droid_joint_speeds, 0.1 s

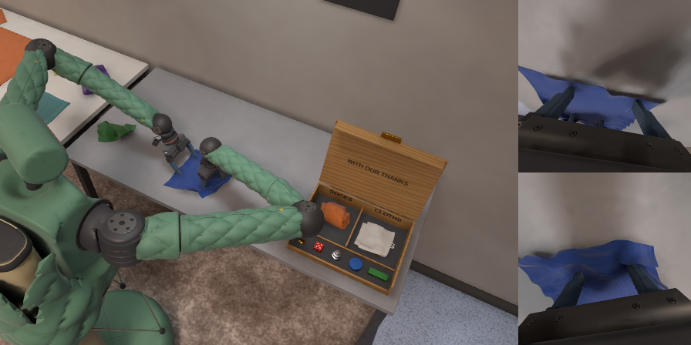R joints 81 57 -98 125 -103 77 -8, 606 -217 814, 1 6 -100, -98 21 0, 75. L joints 100 27 -122 114 -84 32 -16, 641 -79 816, -4 -50 -86, 100 -7 0, 104. Torso joints 624. Base. Camera -353 -814 2258, 58 23 -78, 42 -91 4

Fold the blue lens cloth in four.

[-0.01, 0.09, 0.00, 0.03, 0.00, -0.01, -0.06, 0.32, 0.00, 0.00, 0.00, 0.00, 0.00, 0.00, 0.00, 0.06, 0.000, 0.000, 0.000, 0.00]
